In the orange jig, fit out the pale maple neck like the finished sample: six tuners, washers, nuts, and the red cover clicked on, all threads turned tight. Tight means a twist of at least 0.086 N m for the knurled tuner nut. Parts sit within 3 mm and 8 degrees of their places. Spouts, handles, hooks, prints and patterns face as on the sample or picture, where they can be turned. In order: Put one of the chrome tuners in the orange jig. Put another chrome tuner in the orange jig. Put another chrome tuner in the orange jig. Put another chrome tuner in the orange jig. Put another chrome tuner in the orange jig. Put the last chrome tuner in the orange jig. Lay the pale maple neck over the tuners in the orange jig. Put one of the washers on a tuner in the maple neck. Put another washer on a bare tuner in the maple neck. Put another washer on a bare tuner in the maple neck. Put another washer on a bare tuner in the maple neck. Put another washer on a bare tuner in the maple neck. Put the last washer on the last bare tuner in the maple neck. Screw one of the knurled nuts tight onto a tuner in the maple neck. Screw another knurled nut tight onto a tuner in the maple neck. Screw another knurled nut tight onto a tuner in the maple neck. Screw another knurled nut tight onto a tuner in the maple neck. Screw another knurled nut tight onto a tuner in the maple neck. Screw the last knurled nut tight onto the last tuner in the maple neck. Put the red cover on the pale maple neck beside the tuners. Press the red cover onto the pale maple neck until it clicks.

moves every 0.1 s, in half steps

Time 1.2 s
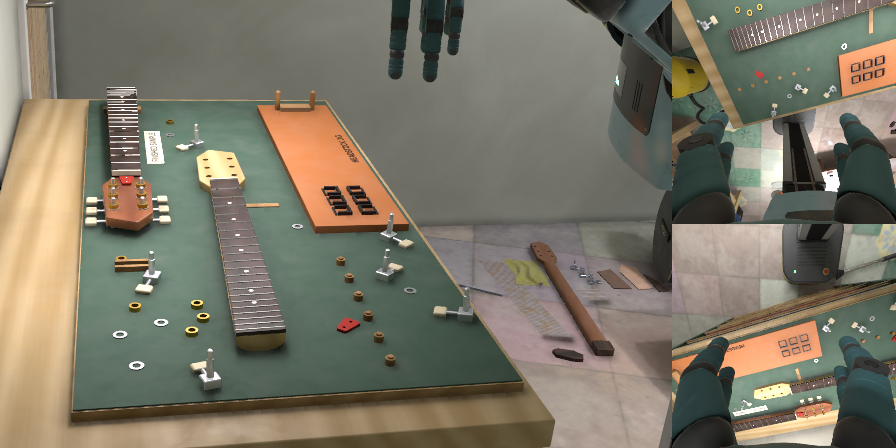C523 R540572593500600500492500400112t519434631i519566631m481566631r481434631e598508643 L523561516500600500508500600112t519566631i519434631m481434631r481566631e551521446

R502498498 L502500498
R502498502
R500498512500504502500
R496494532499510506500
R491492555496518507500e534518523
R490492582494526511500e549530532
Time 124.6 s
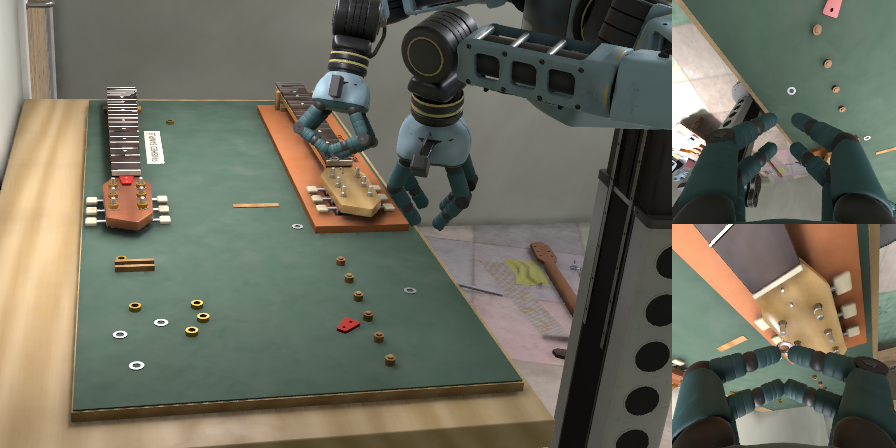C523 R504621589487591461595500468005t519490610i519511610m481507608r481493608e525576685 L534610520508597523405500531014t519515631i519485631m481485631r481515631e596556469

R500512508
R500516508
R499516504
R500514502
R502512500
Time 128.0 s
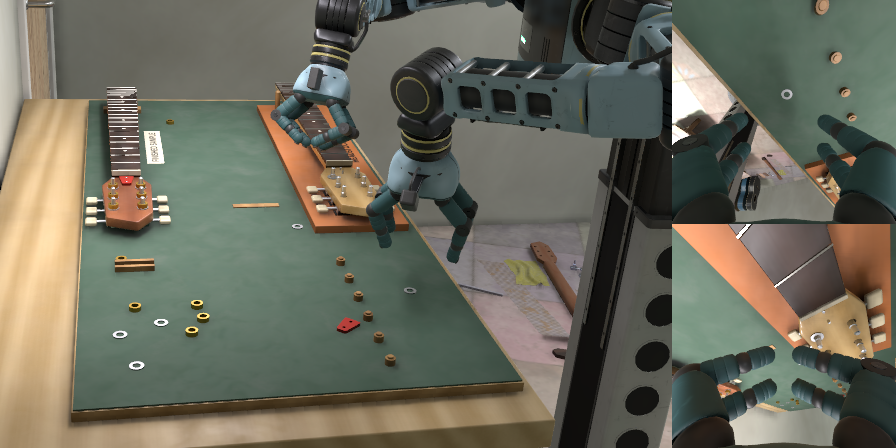C523 R494621600483591463592501460014t519485609i519515609m481515609r481485609e529575691 L532624525508597523405501531066t519539624i519457628m481456628r481544629e590557469

R418482594500526502500 L502580509t500486485i500517483m500517483r500482483
R415486599500526502500e524474542 L503556505t500490489i500514485m500515485r500485484
R412490601499528504500e523476537 L504530503t500491495i500510490m500511489r500489489
R412492601499526504500e520480531 Lt500491497i500508494m500509493r500492493
R412494601499528504500e520492524 L502502500t500497499i500508497m500508496r500492496
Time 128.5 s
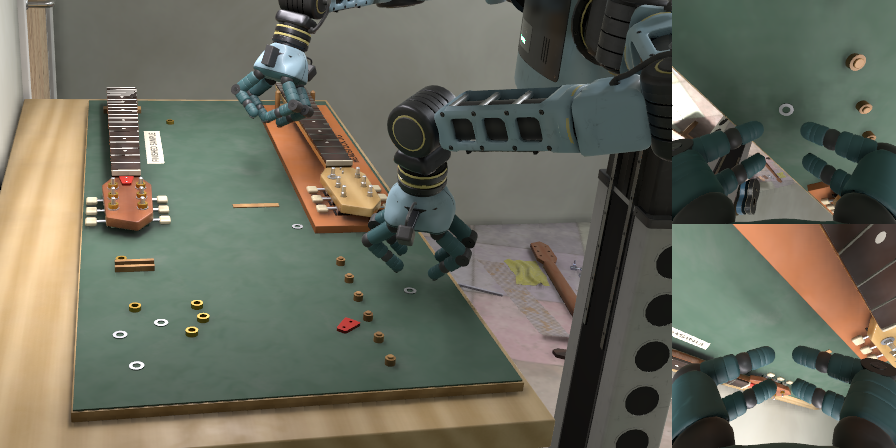C523 R475618620475590466583502444014t519485609i519515609m481515609r481485609e534571700 L532634526508597523405501531029t519521609i519475610m481475610r481525611e587558470

R412496603499526504500e516494520 Lt500499499i500502499m500502499r500498499
R412498601497526504500 Lt500495499i500502498m500502498r500498498
R412502601497526505500 Lt500497500i500504499m500504499r500496499
R412504601497528505500 Lt500499499i500505498m500504498r500495498
R414508601497528505500 Lt500500501i500503500m500503500r500496500
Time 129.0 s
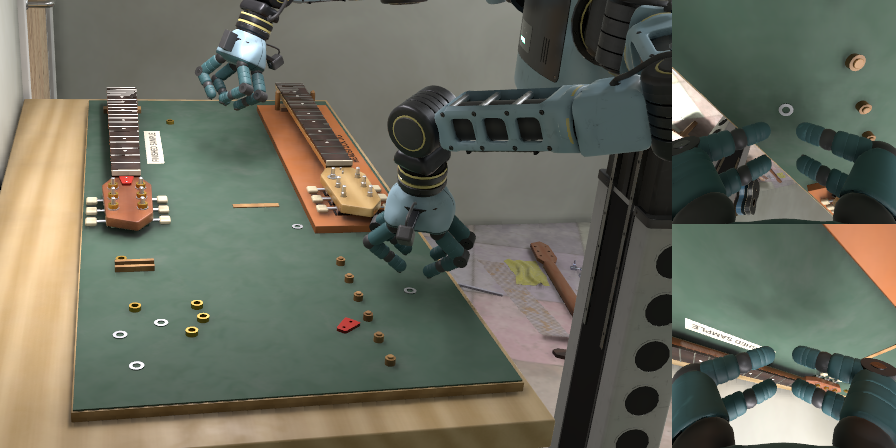C523 R456619641467589469570502429014t519485609i519515609m481515609r481485609e536570703 L532634526508597523405500531021t519518608i519481608m481481608r481519609e587558470

R414510601497528505500 Lt500498499i500502499m500502499r500498499
R414512601497526505500 Lt500500501i500500501m500499501r500500501
R415516599497526505500 Lm500500501r500500501
R417522597496526507500
R420526594494526507500
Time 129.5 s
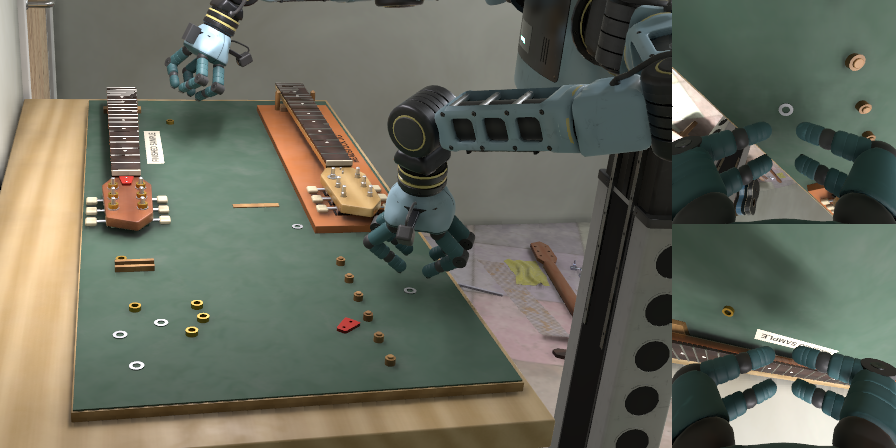C523 R437622662458587473556501417014t519485609i519515609m481515609r481485609e534571700 L532634526508597522405500531020t519518609i519481609m481481609r481518609e587558470

R428532583494522507500 Lm500501500
R439536571497518505500
R455538552497514504500
R472536535499510504500
R486530518
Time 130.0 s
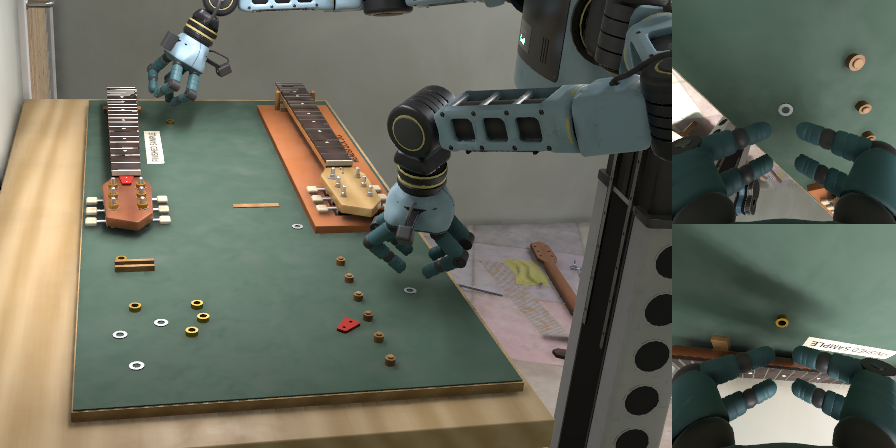C523 R426629675453585475546499411014t519485609i519515609m481515609r481485609e528573692 L532634526508597522405500531021t519518609i519481609m481482609r481518609e587558470

hold
hold
hold
hold
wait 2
R503498496
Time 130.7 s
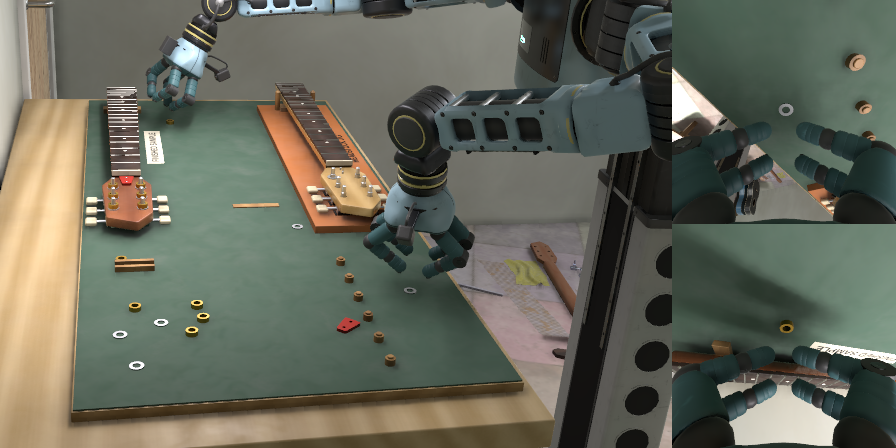C523 R426631675453585476546500411014t519485609i519515609m481515609r481485609e528574691 L532634526508597522405500531021t519518609i519481609m481482609r481518609e587558470

L502500498
hold
hold
hold
L500508502502500502500
L500518502
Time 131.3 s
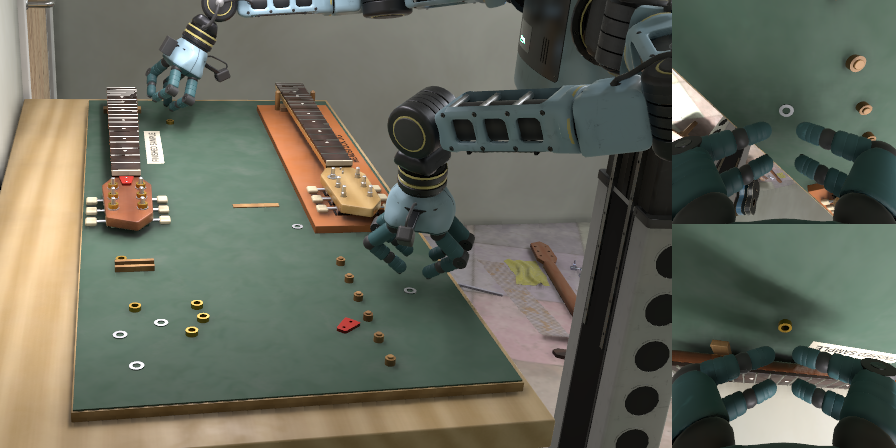C523 R426631675453585476546500411014t519485609i519515609m481515609r481485609e528574691 L532634526508597523405500531021t519518609i519481609m481482609r481518609e587558470

L500528502e486498499
L500530500
L500526500
L502518500
hold
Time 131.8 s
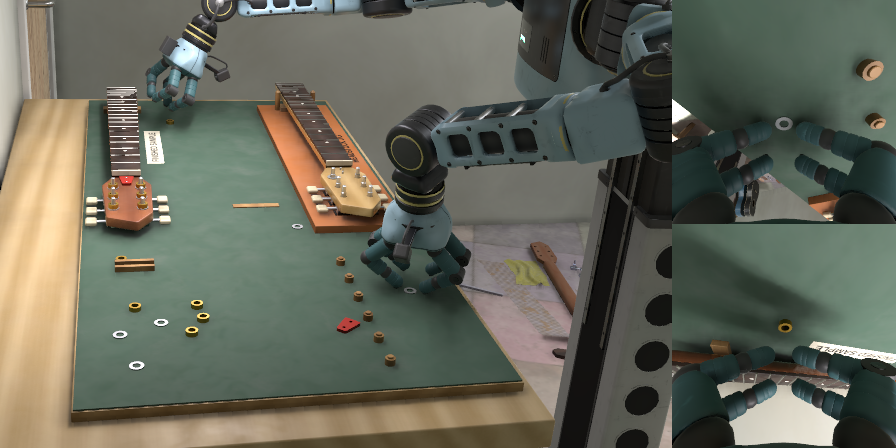C523 R426631675453585476546500411014t519485609i519515609m481515609r481485609e528574691 L532639526507597523405499531020t519518609i519482609m481482609r481518609e585558470

L502504498
hold
Lt500495500i500505500m500505500r500495500
hold
Lt500495500m500505500r500495500
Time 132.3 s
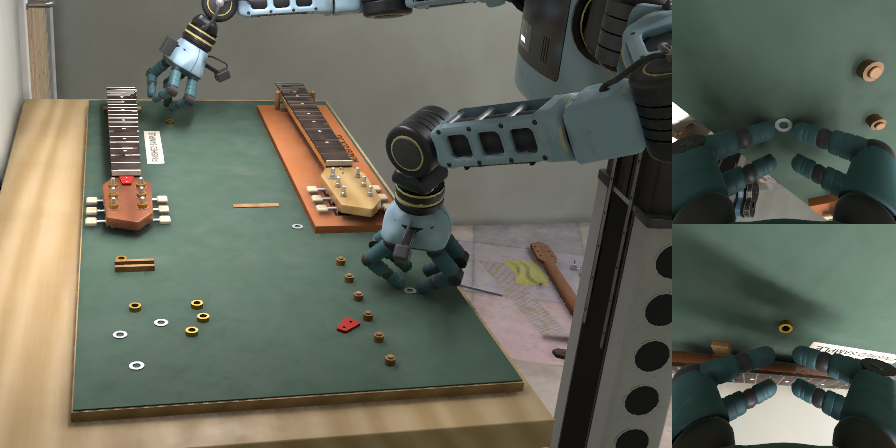C523 R426631675453585476546500411014t519485609i519515609m481515609r481485609e528574691 L532640526507597523405499531013t519514609i519485609m481486609r481515609e585558470

Lt500495500i500505500m500505500r500495499
Lt500495500m500505500r500495499
Lt500495500i500504501m500505500r500495500
Lt500495500i500504500m500505500r500495500
Lt500501500i500500501m500505500r500495500
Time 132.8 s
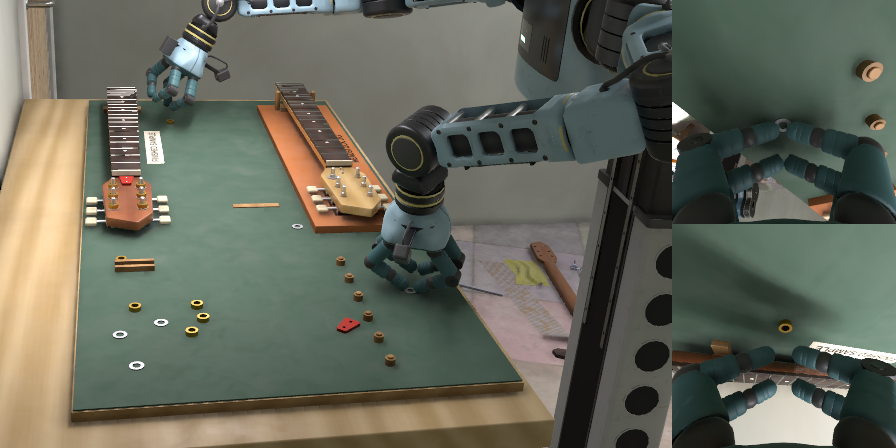C523 R426631675453585476546500411014t519485609i519515609m481515609r481485609e528574691 L532639526507597523405499531005t519510610i519488609m481493609r481508609e585558470

Lt500499499i500501499m500500499r500500499
Lt500498498i500504498m500502498r500498498
Lt500497498i500504498m500502497r500498497
hold
hold
L504490503
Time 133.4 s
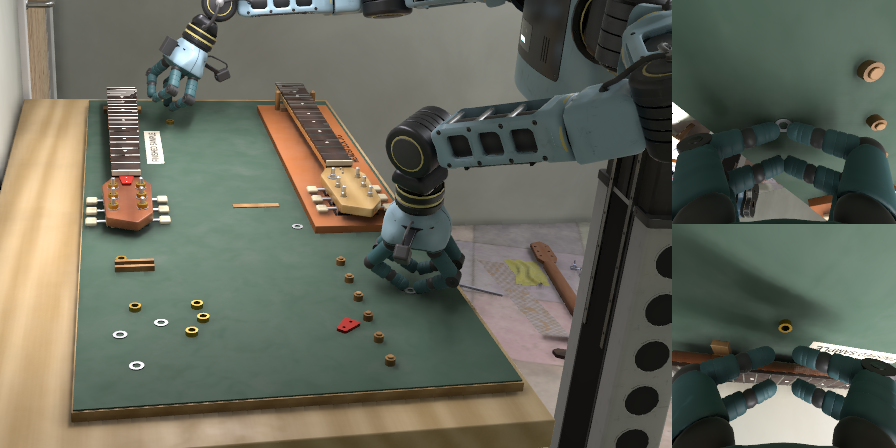C523 R426631675453585476546500411014t519485609i519515609m481515609r481485609e528574691 L532640526507597523405499531005t519510609i519488609m481494608r481507608e585558470

L503478507
L500456518500506500500
L497440534500514500500t500498500i500503499m500501500r500499500
L492432562500526502500
L491432586498536502500i500503498
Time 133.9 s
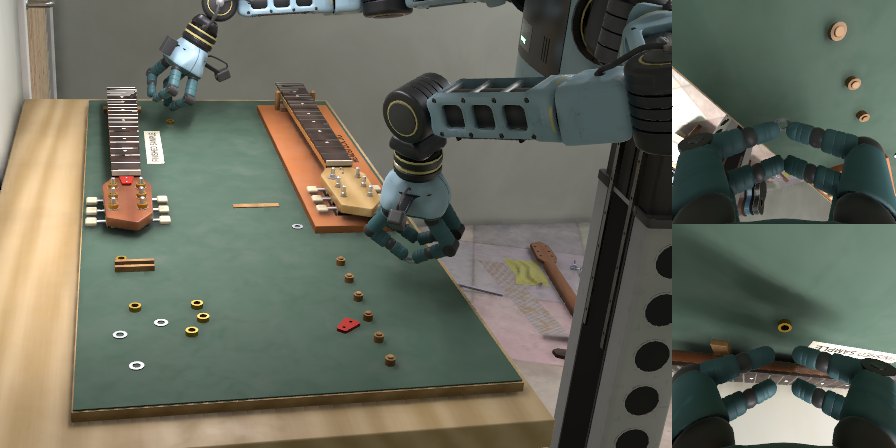C523 R426631675453585476546500411014t519485609i519515609m481515609r481485609e528574691 L531630532508597522408499540005t519509609i519488609m481493608r481507608e583557470

L487440605498542502500e392470531
L487448616498546500500t500498498i500504497m500502499r500498499e374466548
L484462619500548500500t500497498e372468560
L486472620500550500500i500505497m500503498r500497498e372474576
L484482619502550500500
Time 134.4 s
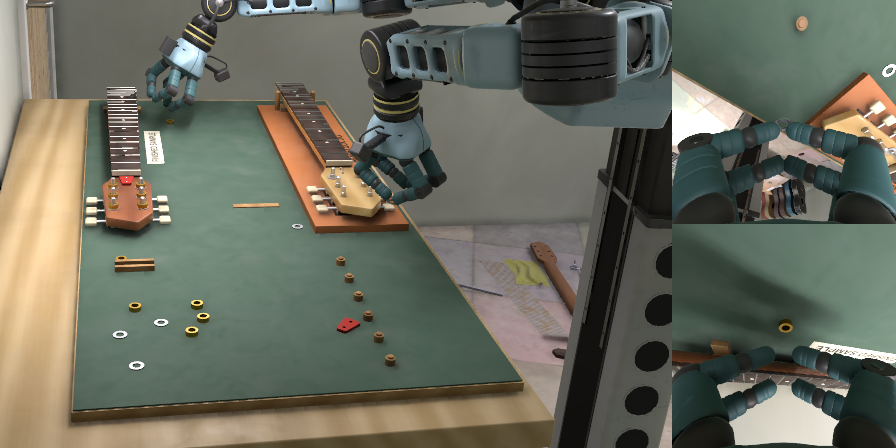C523 R425631675453585476546500411014t519485609i519515609m481515609r481485609e528574691 L527621556515598516427500568005t519509609i519489609m481494608r481507608e558551480

L484490619502550498500
L485498613504546499500
L487504604504542499500
L490510582504534499500
L492514560504524499500
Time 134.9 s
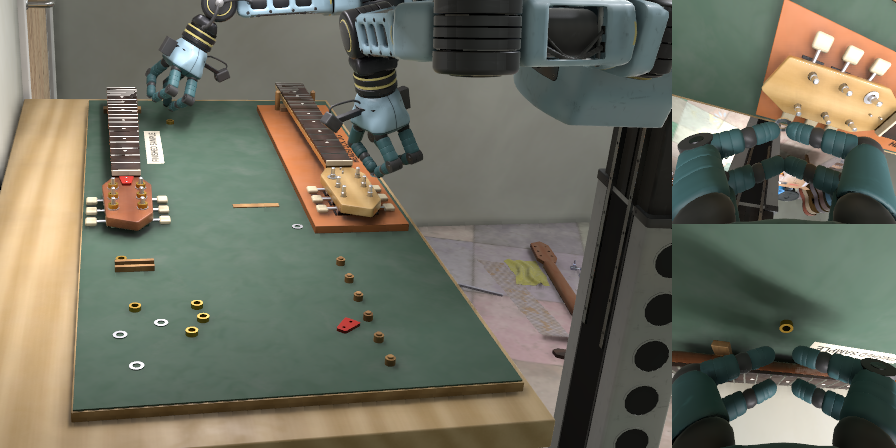C523 R425631675453585476546500411014t519485609i519515609m481515609r481485609e528574691 L524621578521597511451500587005t519509609i519489609m481494608r481507608e538550499

L495512534502514500500
hold
Li500504497m500501499r500499499
Lt500498499i500503498
L502500498
hold
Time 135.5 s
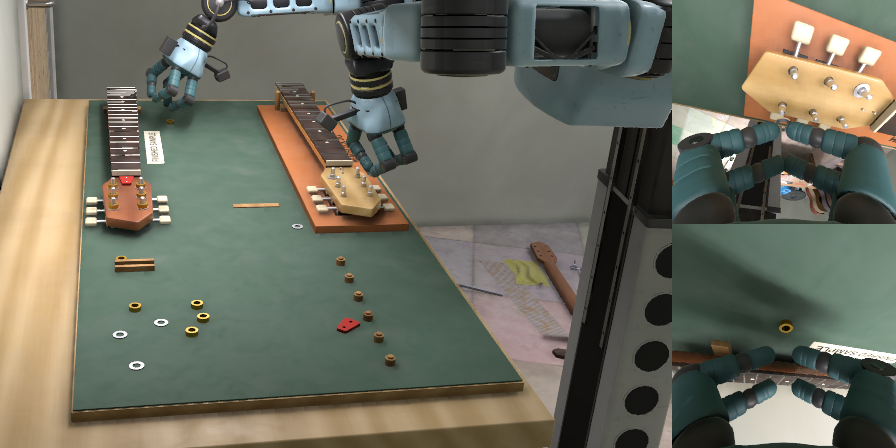C523 R426631675453585476546500411014t519485609i519515609m481515609r481485609e528574691 L524622581521597511455500589005t519509609i519489609m481494608r481507608e535552503

hold
hold
hold
L503500496
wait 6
L502506498
L502514498
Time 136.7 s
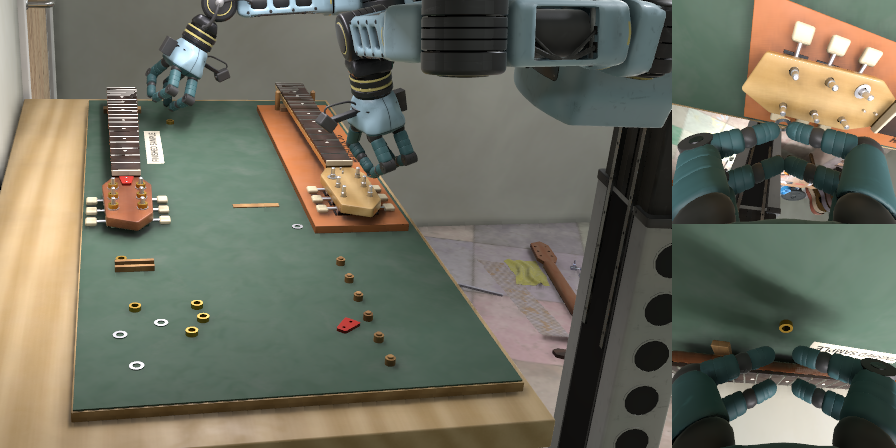C523 R426631675453585476546500411014t519485609i519515609m481515609r481485609e528574691 L524623580521597511455500589005t519509609i519489609m481494608r481507608e536552503

L502518498
L502518498
L502514498
L502512498
L502510498
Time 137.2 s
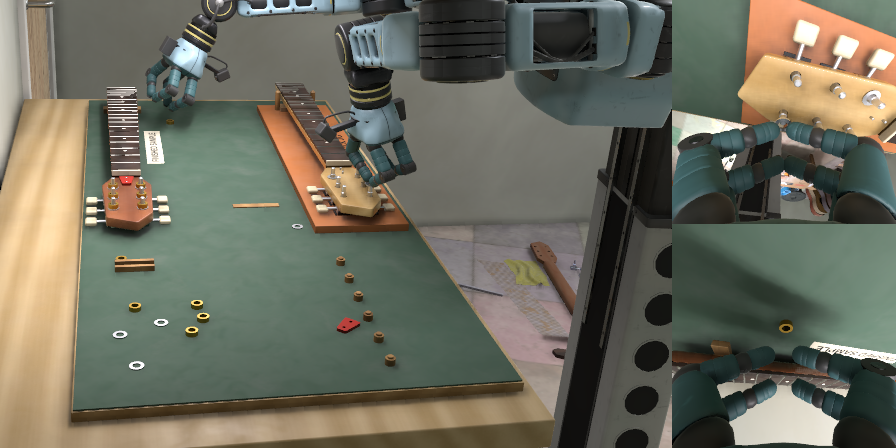C523 R426631675453585476546500411014t519485609i519515609m481515609r481485609e528574691 L524626580521597511455500589005t519509609i519489609m481494608r481507608e535553504

L502510498
Lt500499500i500501500m500501500r500499500
L502504498t500501500i500499500m500499500r500501500
Lt500504500i500496500m500496500r500503500
Lt500506500i500494500m500494500r500506500
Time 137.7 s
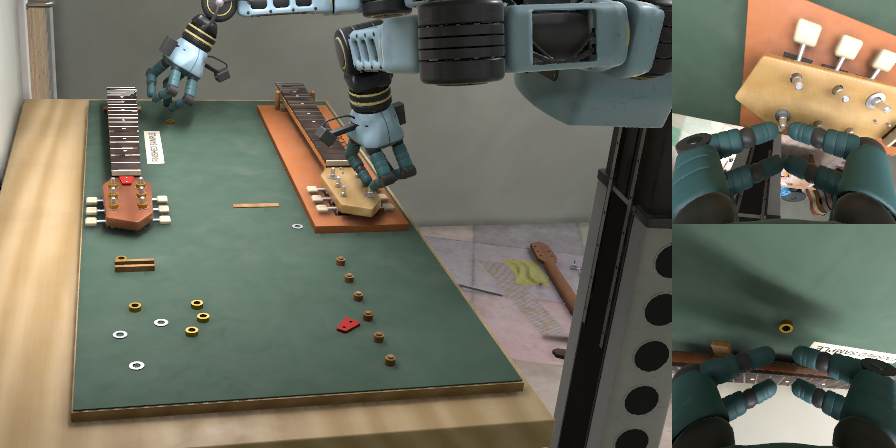C523 R426631675453585476546500411014t519485609i519515609m481515609r481485609e528574691 L524627580521597511455500589009t519512610i519486609m481491608r481509608e535554504

Li500497500m500493500r500506500
Lr500505501
Lm500497501
hold
Lt500500499r500501500
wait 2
L496492491498492502500
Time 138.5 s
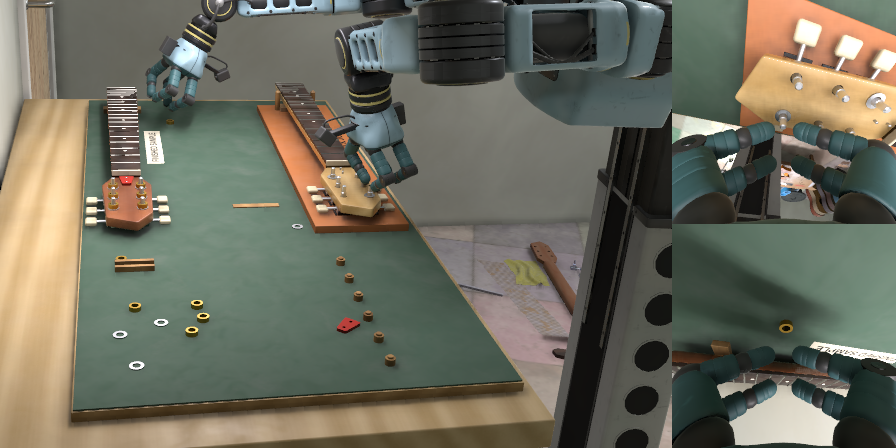C523 R426631675453585476546500411014t519485609i519515609m481515609r481485609e528574691 L524627580521597511455500589015t519515609i519484610m481485609r481515609e535554504

L488484479496482501500t500503500i500498499m500497500r500503500
L473480462491466504500e515476478
L461482443487452505500i500498500m500497500
L444484423482434509500
L433486409479420512500
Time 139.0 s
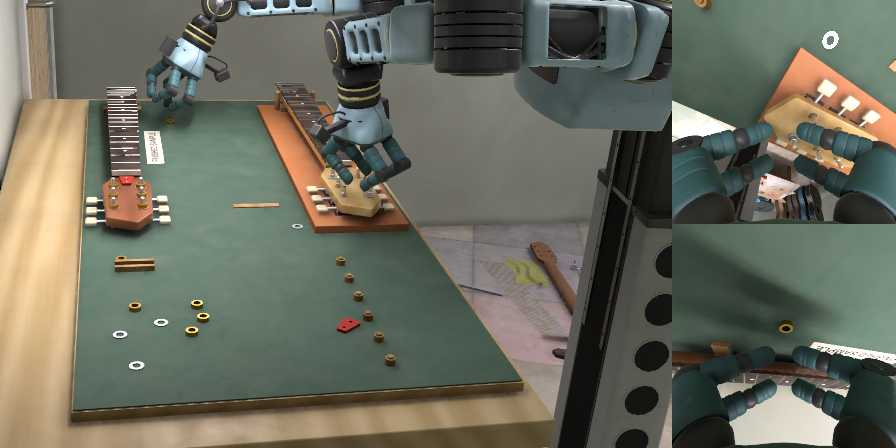C523 R426631675453585476546500411014t519485609i519515609m481515609r481485609e528575691 L516624570514599508429504571020t519518609i519482609m481482609r481518609e538550499

L422490392478406516500
L414492382480398518500
L409494375482394519500
L407496373485394522500e531488468
L408498371489396524500
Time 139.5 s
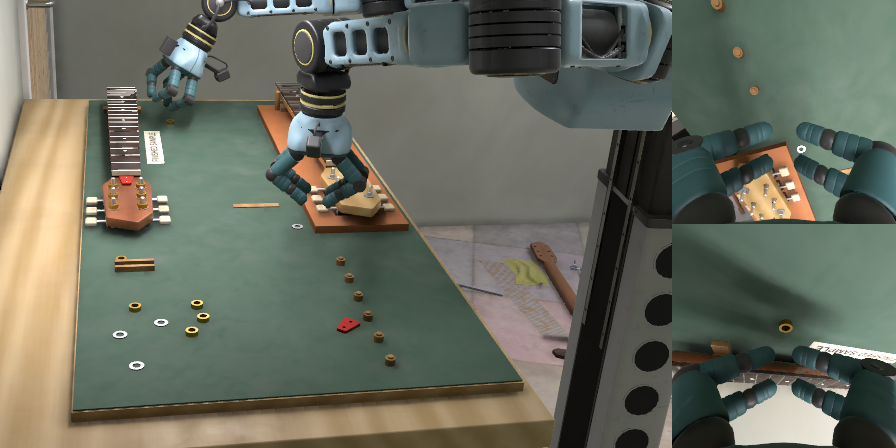C523 R426631675453585476546500411014t519485609i519515609m481515609r481485609e528575691 L497623546498600500400498504020t519518609i519482609m481482609r481518609e546547490

L408498369491396525500
L410500370495398525500
L412500368498398528500
L415502366502400531500
L417502367506400532500
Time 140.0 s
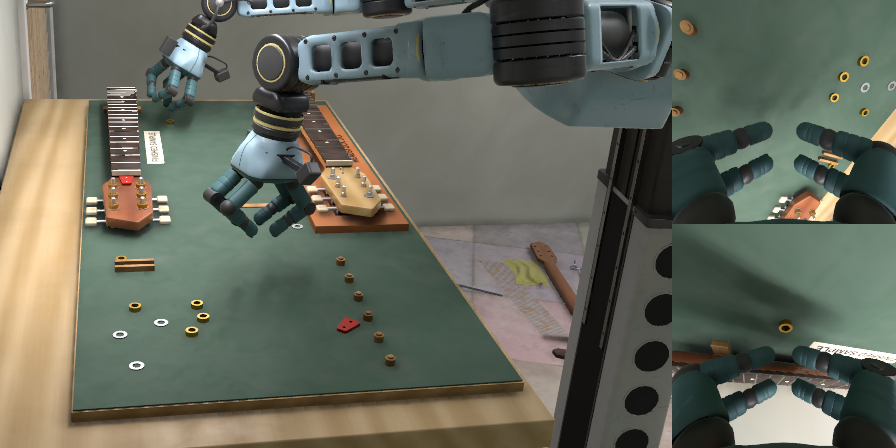C523 R426631675453585476546500411014t519485609i519515609m481515609r481485609e528574691 L478623518483598492425481436020t519518609i519482609m481482609r481518609e551548485

L417502365507402534500
L420504363511402535500e500516498
L422506362515404538500e496518501
L424510362517406538500e490518508
L430514363520408541500
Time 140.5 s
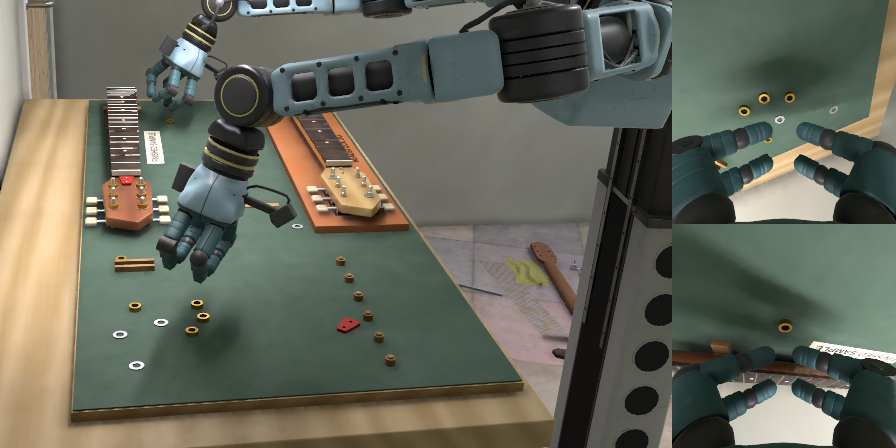C523 R426631675453585476546500411014t519485609i519515609m481515609r481485609e528574691 L460624489468593484489480403020t519518609i519482609m481482609r481518609e552552484

L434518370520412541500
L444522385521422537500
L452526403520436533500
L466530426515452526500
L477532451511466518500
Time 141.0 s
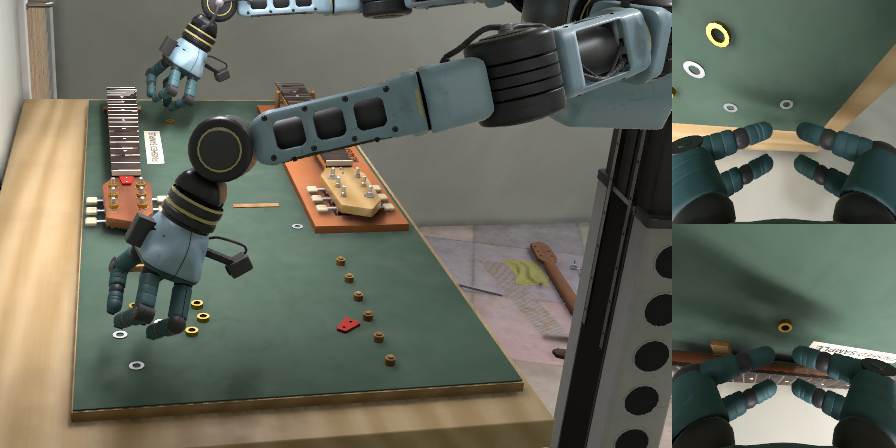C523 R425631675453585476546500411014t519485609i519515609m481515609r481485609e528574691 L449629467457587478540497409020t519518609i519482609m481482609r481518609e547559488

L489524473
L496514489501492506500
hold
hold
hold
hold
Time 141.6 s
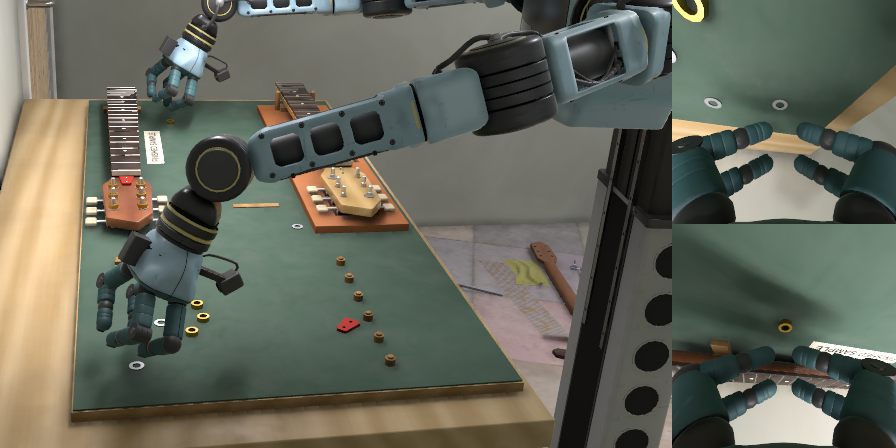C523 R426631675453585476546500411014t519485609i519515609m481515609r481485609e528574691 L448632465455586477545500411020t519518609i519482609m481482609r481518609e546562490

hold
hold
hold
L503496505
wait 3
L499504504
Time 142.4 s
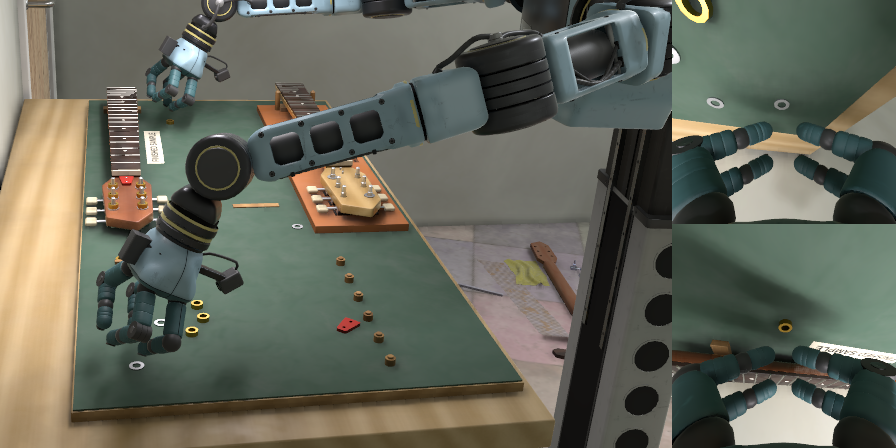C523 R426631675453585476546500411014t519485609i519515609m481515609r481485609e528574691 L448632465455586477545500411020t519518609i519482609m481482609r481518609e546561490

L495508505
L495516505500500502500
L497520504
L502522502
L504522501
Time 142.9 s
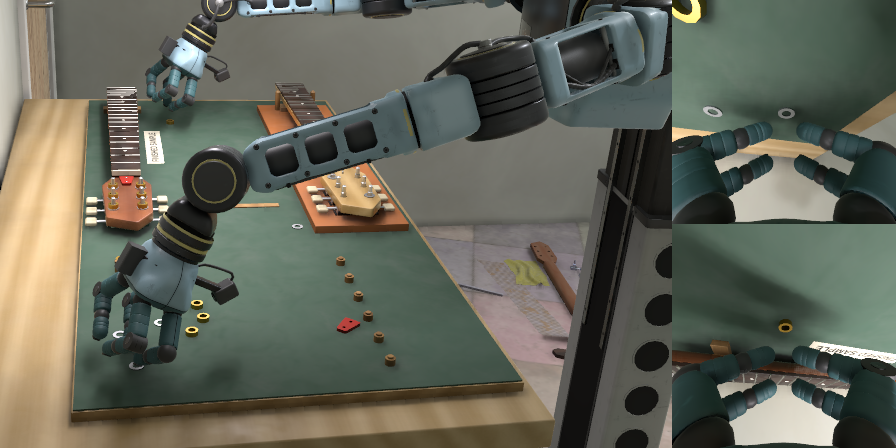C523 R425631675453585476546500411014t519485609i519515609m481515609r481485609e528574691 L447636466454586477545500411020t519518609i519482609m481482609r481518609e544564492

L504518501
L504514501
hold
hold
hold
Lt500495500i500505500m500505500r500495500
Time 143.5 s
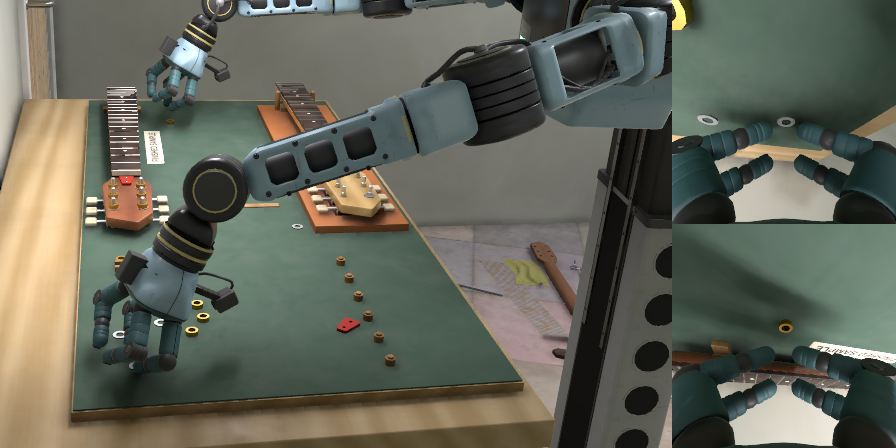C523 R426631675453585476546500411014t519485609i519515609m481515609r481485609e528574691 L447638466454586476545500411020t519518609i519482609m481482609r481518609e544565493

hold
Lm500505500r500495500
Lt500495500i500505500m500505500r500495500
Lm500505500r500495500
Lt500495501i500504501m500505500r500495500
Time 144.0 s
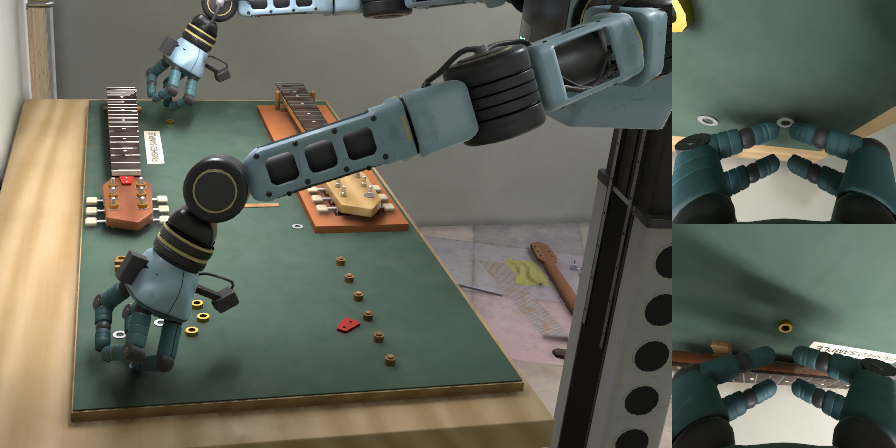C523 R426631675453585476546500411014t519485609i519515609m481515609r481485609e528574691 L447638466454586477545500411007t519511609i519488609m481489609r481510609e544565493

Lt500496501i500504501m500505500r500495500
Li500502501m500505500r500495500
L502504500t500499499i500502498m500501499r500499499
Lt500498497i500505496m500502497r500498497
hold
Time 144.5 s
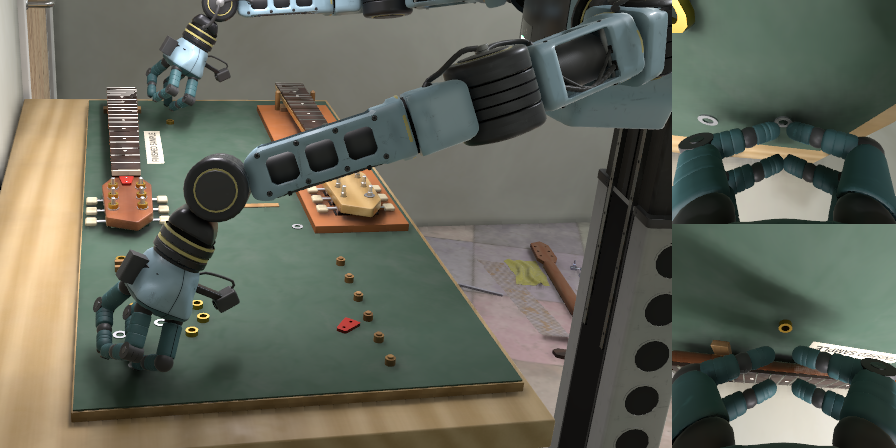C523 R426631675453585476546500411014t519485609i519515609m481515609r481485609e528574691 L447638466454586477545500411005t519510609i519489609m481493609r481507609e544565493

Lt500496498i500506497m500504497r500497498
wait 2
L503492505
L506482509500502500500
L514466523500506498500
L523454539501512496500t500497498i500505497m500502499r500498499
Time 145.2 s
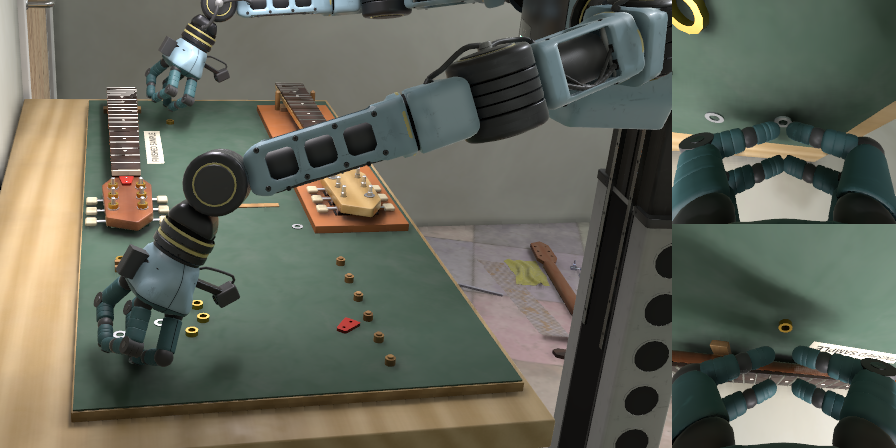C523 R425631675453585476546500411014t519485609i519515609m481515609r481485609e528574691 L447636467454586477544500410005t519510609i519489610m481494608r481506608e545563491

L534448562501520494500i500504497m500501499r500499499
L545448582502528492500
L553454601502534490500i500505497r500498499
L557458612502538490500m500502499
L560466618502540490500i500506496m500503498e531470478
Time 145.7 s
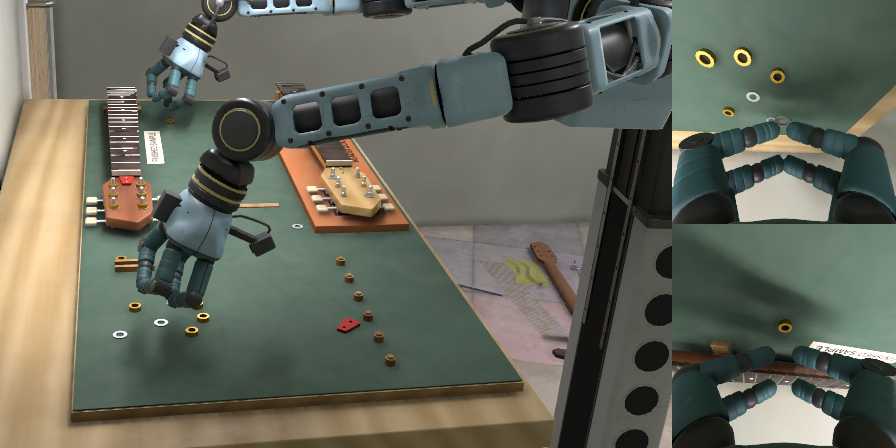C523 R426631675453585476546500411014t519485609i519515609m481515609r481485609e528574691 L456626484455588486527498404005t519509609i519489610m481493608r481506608e554555483

L561470621502540492500r500497498
L563476623502540492500
L565478623504542493500
L565482621503542495500
L565484621505542495500
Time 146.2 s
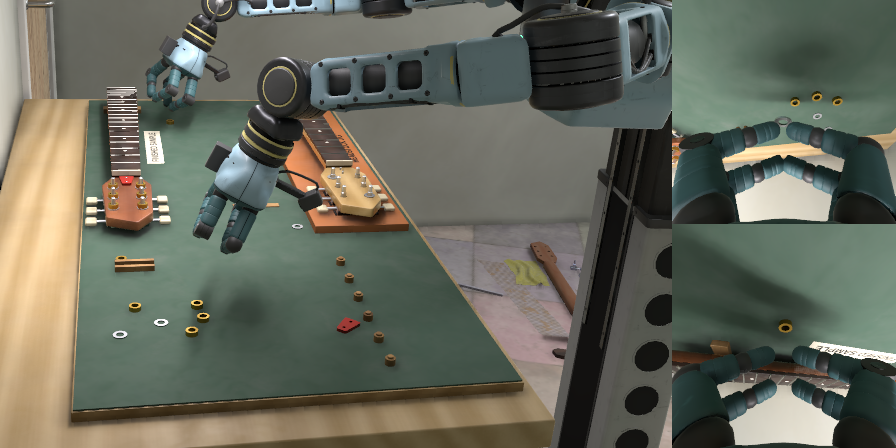C523 R426631675453585476546500411014t519485609i519515609m481515609r481485609e528574691 L468621510457590499498498400005t519510609i519489610m481494608r481506608e559551479

L565486621505542497500
L565488623504542499500e498492502
L565490623504542501500e493490505
L565492621504542501500
L565494621504542501500
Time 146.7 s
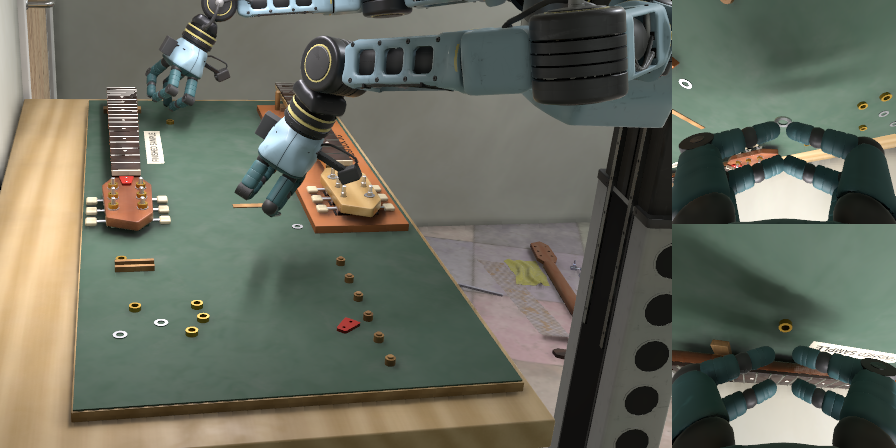C523 R426631675453585476546500411014t519485609i519515609m481515609r481485609e528574691 L481619535459590514469500405005t519510609i519489610m481494608r481506608e560550479

L567496622504542503500
L567498622505542503500
L568500620505542505500e467498524
L568500618505540505500e461498529
L565502613505540507500e459498532
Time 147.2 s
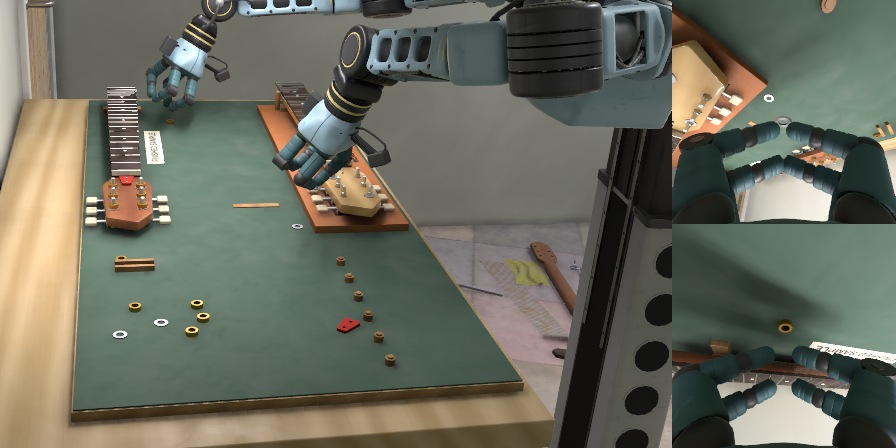C523 R426631675453585476546500411014t519485609i519515609m481515609r481485609e528574691 L494618561463589527443501418005t519510609i519489610m481494608r481506608e554550483

L559504602507536507500e463504529
L552506588507530507500e465508530
L541508568505524507500e470508529
L531508549503518505500t500497499r500498499
L519508528t500498499i500505496m500501499r500499499
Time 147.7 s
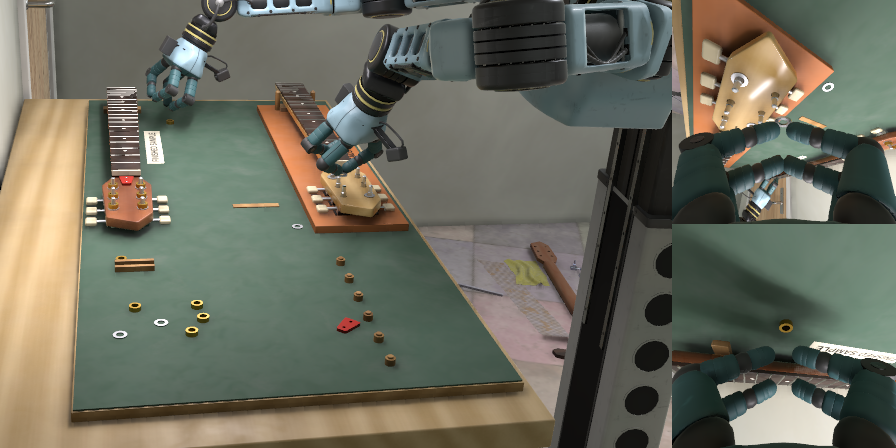C523 R426631675453585476546500411014t519485609i519515609m481515609r481485609e528574691 L504620579465586537427500432005t519510609i519489610m481494608r481506608e547551489

L510504512
hold
Li500504497m500502499
hold
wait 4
L503500496
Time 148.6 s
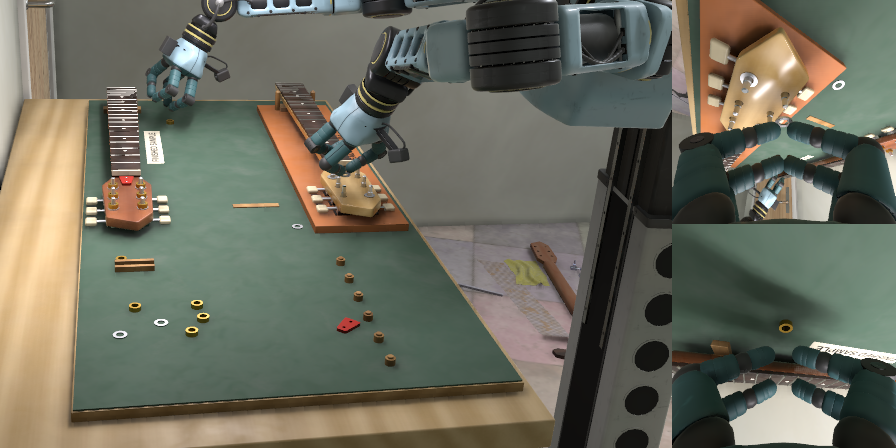C523 R426631675453585476546500411014t519485609i519515609m481515609r481485609e528574691 L505620581466586538425500433005t519510610i519489609m481493608r481507608e546551489

hold
hold
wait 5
L500506498
L500512498
L502518498
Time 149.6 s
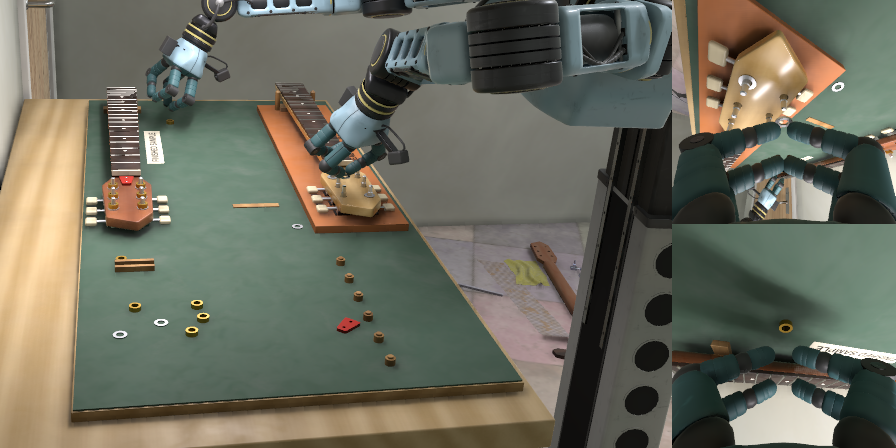C523 R426631675453585476546500411014t519485609i519515609m481515609r481485609e528574691 L505621580466586538425500433005t519510610i519489609m481493608r481507608e546552489

L502516498
L502514498
L502512498
L502512498
L502510500i500503498m500501499
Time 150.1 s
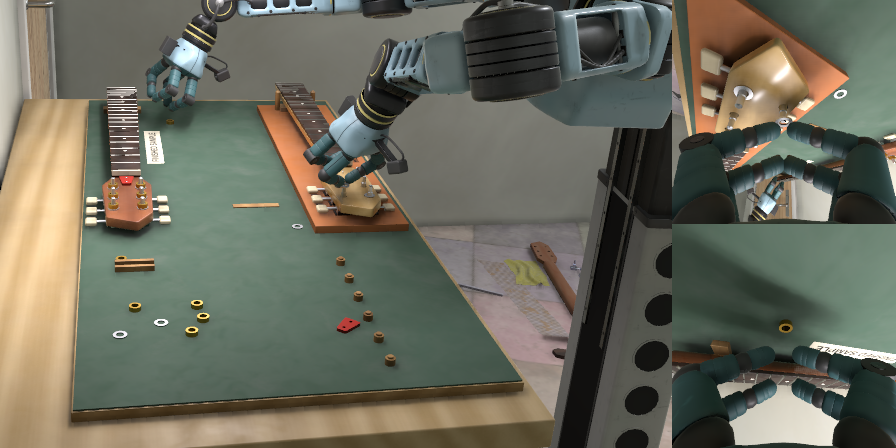C523 R426631675453585476546500411014t519485609i519515609m481515609r481485609e528574691 L505625580466586538425500433005t519510610i519489609m481493608r481507608e546553490

L502506500t500499500i500501500m500501500r500499500
Lt500501500i500499500m500499500r500501500
L502500498t500504500i500497500m500497500r500504500
Lt500506500i500494500m500495500r500506500
Li500497500m500493500r500507500
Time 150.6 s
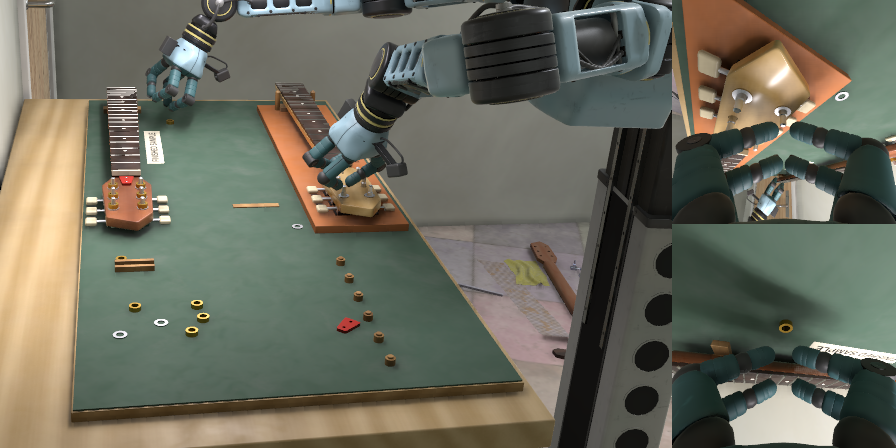C523 R426631675453585476546500411014t519485609i519515609m481515609r481485609e528574691 L505625580466586538425500433011t519514610i519487609m481491609r481510608e546554490

Lt500502499
hold
hold
hold
L497492495499492494500
L489484492498484487500t500503500i500497500m500497500r500503501
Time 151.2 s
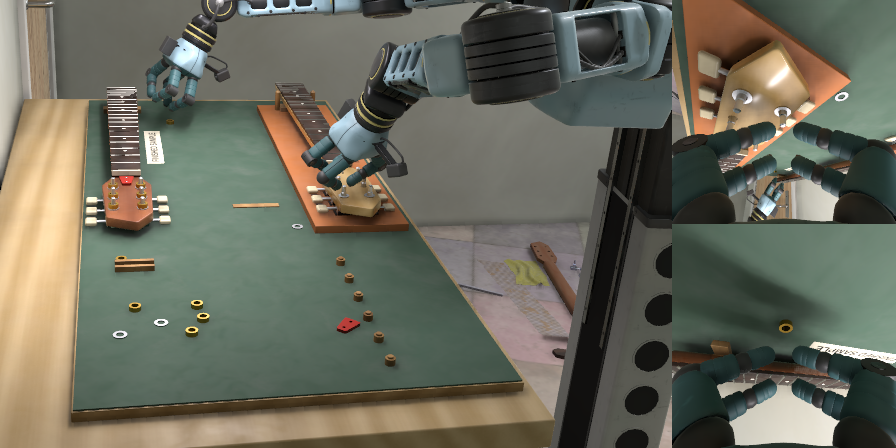C523 R426631675453585476546500411014t519485609i519515609m481515609r481485609e528574691 L505625580466586538426500433014t519515609i519485609m481485609r481515609e546554490

L478480485498468477500
L468484477497454467500t500502500e481480523
L458494467493436456500e473480533
L451502461488422449500m500499500r500501500
L448514457482412449500
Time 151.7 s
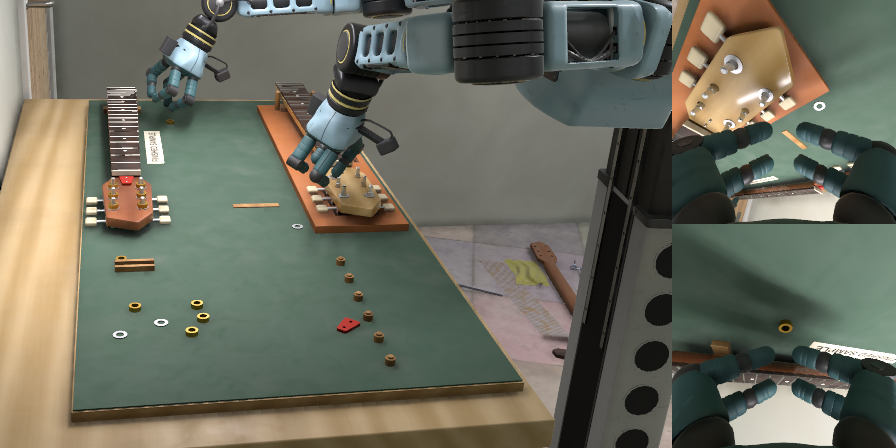C523 R426631675453585476546500411014t519485609i519515609m481515609r481485609e528574691 L498623575478594525456513411020t519518609i519482609m481482609r481518609e542550494

L451524458479410453500
L459534461477418461500
L466540465480430469500
L477544473484450480500
L487546481488466489500
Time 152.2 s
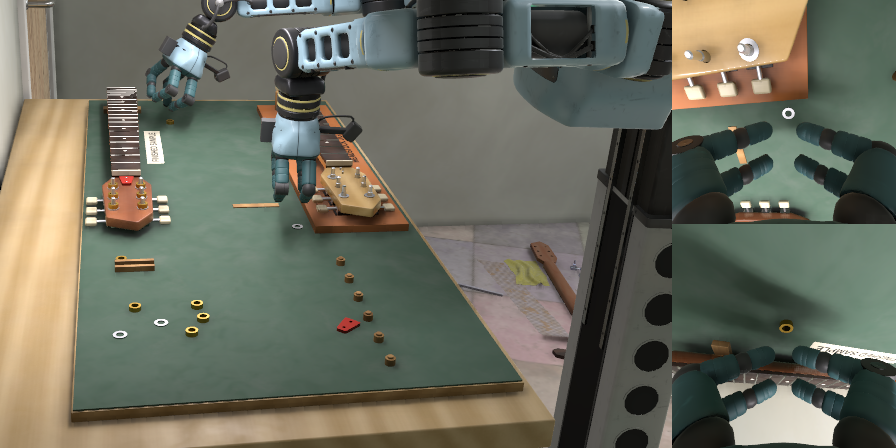C523 R425631675453585476546500411014t519485609i519515609m481515609r481485609e528574691 L489630566498600503513504401020t519518609i519482609m481482609r481518609e534553505

L494534489493482496500
hold
hold
hold
hold
hold
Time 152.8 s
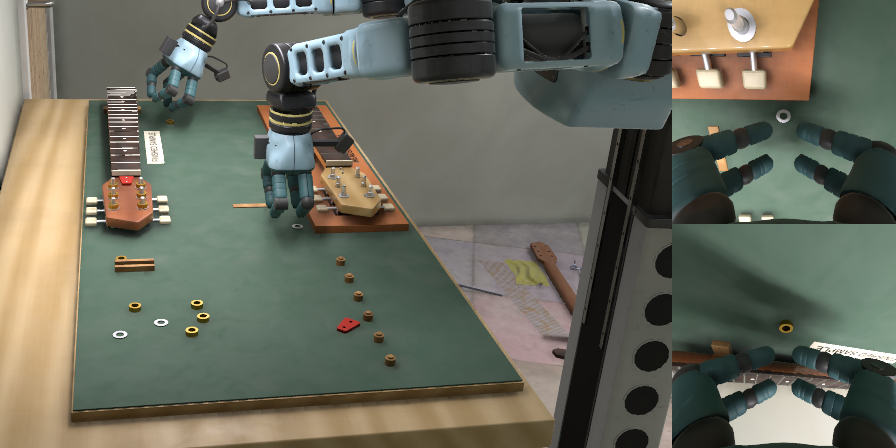C523 R426631675453585476546500411014t519485609i519515609m481515609r481485609e528574691 L488635565500600500521500402020t519518609i519482609m481482609r481518609e533555507

hold
L502508500
L502518500
L502528500500500498500
L502530500
L502526500
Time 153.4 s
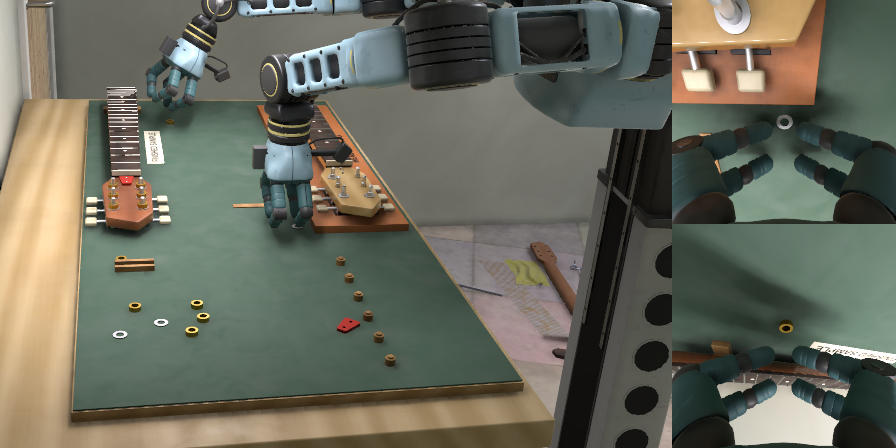C523 R426631675453585476546500411014t519485609i519515609m481515609r481485609e528574691 L488639565501600500521500402020t519518609i519482609m481482609r481518609e533557509

L502518498
hold
hold
hold
Lt500495500i500505500m500505500r500495500
hold
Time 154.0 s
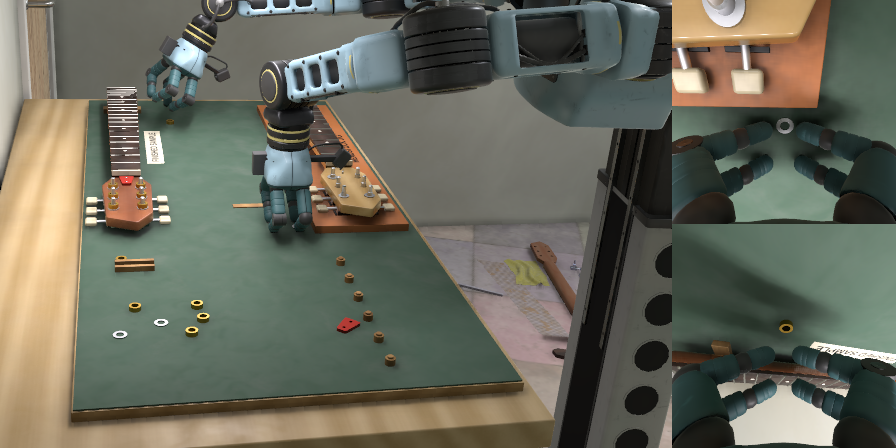C523 R426631675453585476546500411014t519485609i519515609m481515609r481485609e528574691 L488641565501600500521500402018t519517609i519483609m481483609r481517609e532558509

Lt500495500i500505500m500505500r500495500
Lt500495500i500505500m500505500r500495500
Lt500495500i500505500m500505500r500495500
Lt500495500i500505500m500505500r500495500
Lt500499500i500503500m500505500r500495500
